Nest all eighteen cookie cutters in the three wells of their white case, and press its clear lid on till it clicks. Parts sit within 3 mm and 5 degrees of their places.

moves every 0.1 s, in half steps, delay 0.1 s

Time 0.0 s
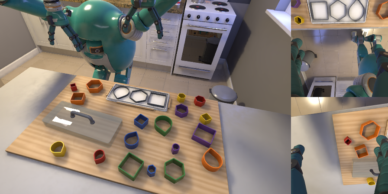C543 R411587426499600500595501470126t500425646i512574647m488574647e341541449 L498562412500600499405500530126t500575645i512426647m488426647e540531469

hold
B500501500
B501503500
B501507501
B501511502
B502514502
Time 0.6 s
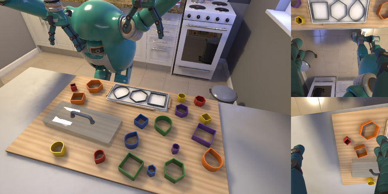C543 R412586425500600500595500470126t500425646i512574647m488574647e342541448 L499562412500600499405501530126t500575645i512426647m488426647e541531468

B503517502
B503521502
B503524503
B504526503
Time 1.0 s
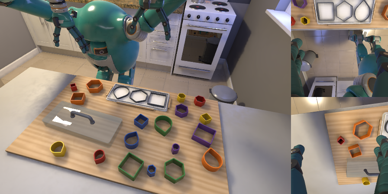C543 R419587422500600500596500470126t500425646i512574647m488574647e349541444 L507562409500600499404501529126t500575645i512426647m488426647e548531466

B504528503
B505531504
B505533504
B505535504
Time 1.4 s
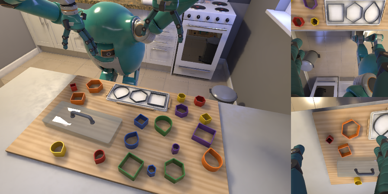C543 R431586416500600500596500471126t500425646i512574647m488574647e361541438 L519562405500600499404501528126t500575645i512426647m488426647e560531462

B505536504
B506537505
B506539505
B506539505
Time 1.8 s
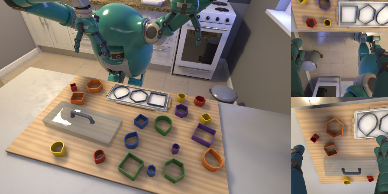C543 R447586410499600500596500473126t500425646i512574647m488574647e376541430 L535562399500600499404501527126t500575645i512426647m488426647e575531457

B505539504
B505539504
B506539505
B506537505
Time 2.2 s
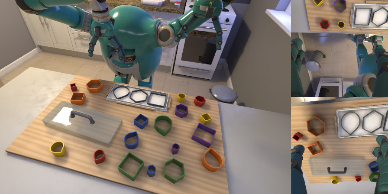C543 R464587403499600500597501474126t500425646i512574647m488574647e393541422 L552562393500600499403501526126t500575645i512426647m488426647e591531451

B505536504
B505536504
B505534504
B505532504
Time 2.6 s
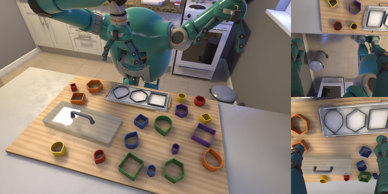C543 R480587396499600500597500475126t500425646i512574647m488574647e409541415 L569562388500600499403501524126t500575645i512426647m488426647e607531446

B504529504
B504527503
B504524503
B503522503
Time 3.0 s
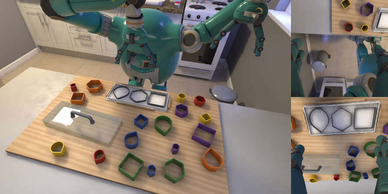C543 R494587391499600500597501476126t500425646i512574647m488574647e422541409 L582562383500600499403500523126t500575645i512426647m488426647e619531443

B502519502
B502515502
B502511501
B502508501
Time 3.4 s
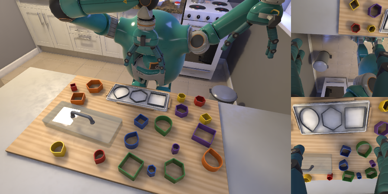C543 R503587388499600500597501477126t500425646i512574647m488574647e430541405 L591562381500600499403500522126t500575645i512426647m488426647e627531440

B501505501
hold
hold
hold
